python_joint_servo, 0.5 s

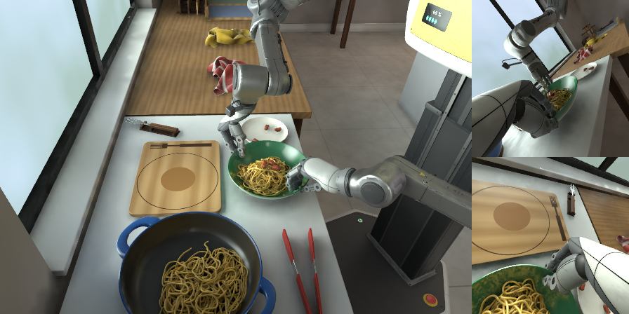R joints 34 52 -70 116 41 -87 137, 491 -233 56, -18 38 -91, 38 -82 -42, 0, tips 17 41 134, 26 55 136, 6 57 136, -11 55 131. L joints 7 29 -63 114 14 -28 6, 396 -50 56, 18 -38 -91, -39 82 -42, 0, tips 17 -42 134, 25 -58 135, 7 -57 135, -11 -60 131. Torso joints 815. Base. Camera 816 466 705, -31 -69 -65, -92 40 2
right.servo_j([0.599, 0.901, -1.218, 2.022, 0.713, -1.521, 2.387])
right.gripper.move(0.000)
right.move_thumb(0.017, 0.041, 0.134)
right.move_index(0.026, 0.055, 0.136)
right.move_middle(0.006, 0.057, 0.136)
right.move_ring(-0.011, 0.055, 0.131)
left.servo_j([0.120, 0.508, -1.098, 1.987, 0.241, -0.493, 0.098])
left.gripper.move(0.000)
left.move_thumb(0.017, -0.042, 0.134)
left.move_index(0.025, -0.058, 0.135)
left.move_middle(0.007, -0.057, 0.135)
left.move_ring(-0.011, -0.060, 0.131)
torso.move(0.815)
base.move(0.000, 0.000, 0.000)

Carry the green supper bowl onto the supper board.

right.servo_j([0.690, 0.922, -1.174, 1.922, 0.829, -1.494, 2.280])
right.move_thumb(0.019, 0.063, 0.126)
right.move_index(0.022, 0.043, 0.131)
right.move_middle(0.006, 0.050, 0.132)
right.move_ring(-0.011, 0.052, 0.130)
left.servo_j([0.268, 0.468, -1.082, 1.942, 0.329, -0.547, 0.133])
left.move_thumb(0.019, -0.062, 0.126)
left.move_index(0.023, -0.047, 0.131)
left.move_middle(0.006, -0.051, 0.133)
left.move_ring(-0.011, -0.059, 0.131)
